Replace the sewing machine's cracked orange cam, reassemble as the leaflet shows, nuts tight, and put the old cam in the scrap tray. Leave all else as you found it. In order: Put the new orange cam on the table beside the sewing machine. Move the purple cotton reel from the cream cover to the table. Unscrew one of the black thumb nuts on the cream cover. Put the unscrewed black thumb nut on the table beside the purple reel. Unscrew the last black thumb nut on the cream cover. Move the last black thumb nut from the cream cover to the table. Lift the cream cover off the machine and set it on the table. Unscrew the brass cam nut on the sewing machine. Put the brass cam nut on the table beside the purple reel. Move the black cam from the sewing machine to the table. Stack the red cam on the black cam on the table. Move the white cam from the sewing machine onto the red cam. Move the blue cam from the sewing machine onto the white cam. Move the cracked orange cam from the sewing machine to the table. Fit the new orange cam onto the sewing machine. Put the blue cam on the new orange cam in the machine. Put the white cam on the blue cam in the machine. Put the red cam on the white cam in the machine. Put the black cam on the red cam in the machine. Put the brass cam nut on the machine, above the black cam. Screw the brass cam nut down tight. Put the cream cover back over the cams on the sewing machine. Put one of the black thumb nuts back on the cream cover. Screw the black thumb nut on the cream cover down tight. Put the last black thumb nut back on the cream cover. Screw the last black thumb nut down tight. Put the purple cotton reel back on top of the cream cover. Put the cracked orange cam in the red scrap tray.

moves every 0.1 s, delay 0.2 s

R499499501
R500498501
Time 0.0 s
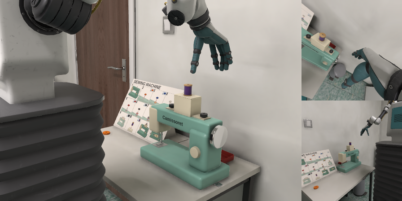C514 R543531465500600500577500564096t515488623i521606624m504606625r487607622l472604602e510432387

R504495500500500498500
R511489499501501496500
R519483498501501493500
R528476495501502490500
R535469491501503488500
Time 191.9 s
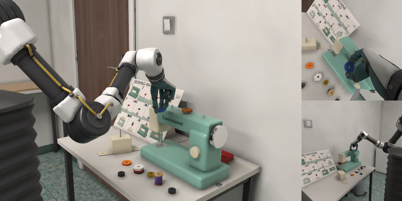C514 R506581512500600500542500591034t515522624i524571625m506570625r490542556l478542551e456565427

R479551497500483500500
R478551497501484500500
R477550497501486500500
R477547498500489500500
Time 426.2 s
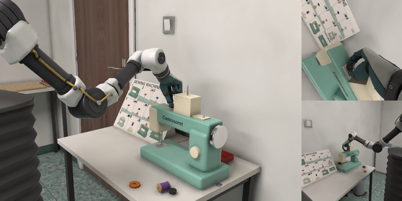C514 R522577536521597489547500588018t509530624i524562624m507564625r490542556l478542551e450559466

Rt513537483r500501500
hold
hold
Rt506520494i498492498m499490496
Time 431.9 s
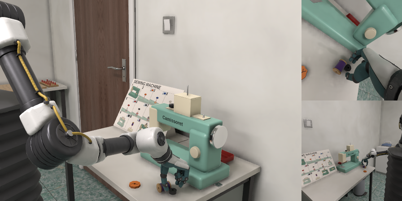C514 R520635472500600500580500560041t515519624i524575625m507574625r490540566l479539559e445566403

R499502501
hold
hold
hold
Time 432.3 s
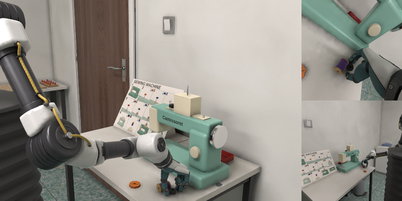C514 R520638472500600500580500560041t515519624i524575625m507574625r490540566l479539559e444567404

Rt500504500i500496500m500495500
hold
Rt500504500m500495500
Rt500503500i500497500m500495500
Rt500503500i500497500m500495500
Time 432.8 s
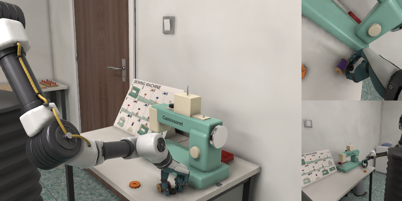C514 R520638472500600500580500560033t515522624i524571625m506570625r490540566l479539559e444567404

Rt500503500i500497500m500495500
Rt500503500i500497500m500495500
Rt500504500i500497500m500495500
Rt500499501i500497501m500499500
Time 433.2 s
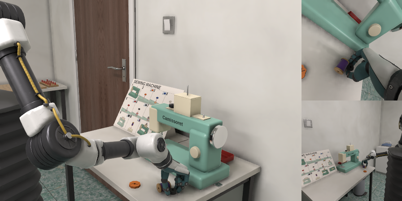C514 R520638472500600500580500560025t515525624i524567625m506564625r490540566l479539559e444567404

Rt500499500i500497500
R499499500i500496500
Ri500495500
hold
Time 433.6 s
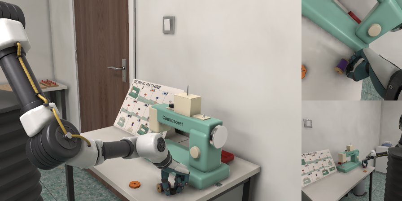C514 R520638472500600500580500560024t515524625i524564625m507563626r490540566l479539559e444567404

Rt500503500i499500500m500499500
Rt501508499i499499499m500497499r500500499l500500499
Rt501509499m500496499r500500497l501500497
Ri500497499
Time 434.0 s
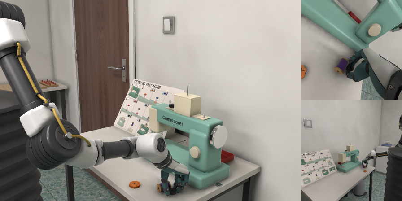C514 R520638472500600500580500560023t515525625i523563626m507563626r490540566l479539559e444567404

Rt500508498i500495499m499495498r500500497
Rt500509498r500500497l501500497
Rt500510498
Rt501512497i499494498m500493498r500500497
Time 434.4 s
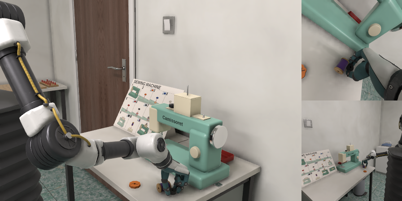C514 R520638471500600500580500560021t515526624i524562625m506562625r490540562l479539556e444567404

Rr500501497l500500498
R501495499i499493498
R502491498t501513497r500501498l500501498
R505484499r500501498
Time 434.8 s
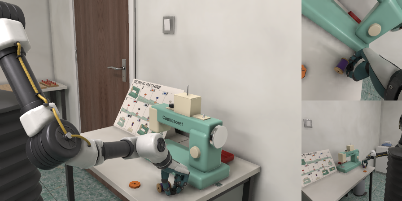C514 R520637471500600500580500560020t515526624i524561625m506562626r490540559l479539553e445567403

R506479501m500493497l500501499
R506479503l500501499
R504485502t501514497r499501499
Rl500501499
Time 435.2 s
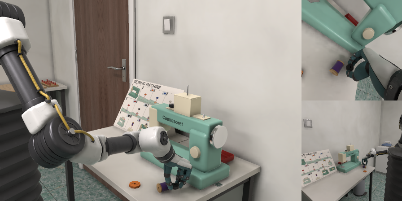C514 R523630471500600500580500560020t515526624i524561625m506561626r490541557l479540552e448564401

R500496501
Rt501515496i498493498r500501499
hold
hold
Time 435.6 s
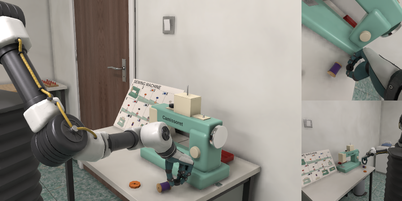C514 R523629472500600500580500560020t515526625i524561625m507561626r490542556l478541551e449563400

R498493503m499492497
R496485505500499500500
R496471508500498500500
R497459509500496500500
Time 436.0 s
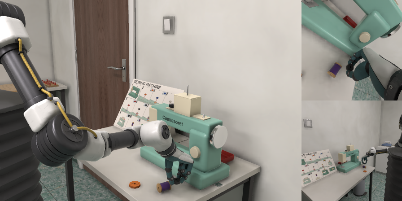C514 R523626473500600500580500560020t515527625i524562625m506561626r490543556l478541551e450562399

R503449510500494500500
R509446509500493500500
R515444509500491500500
R517446510499490500500
